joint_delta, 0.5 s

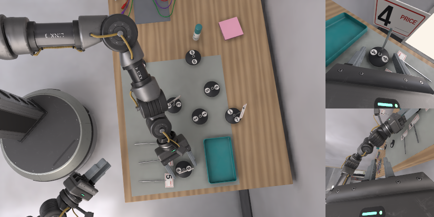R joints 55 9 -77 89 -14 1 -61, 502 213 134, 11 99 -10, 43 -13 -89, 22. L joints 77 52 -109 82 -4 -11 -88, 716 360 19, 77 -29 -57, -35 -94 0, 76. Torso joints 736. Camera 623 359 1037, -10 12 -99, 78 63 0

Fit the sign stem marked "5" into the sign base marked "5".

R500500500499501501499500 L528528509563455458528500
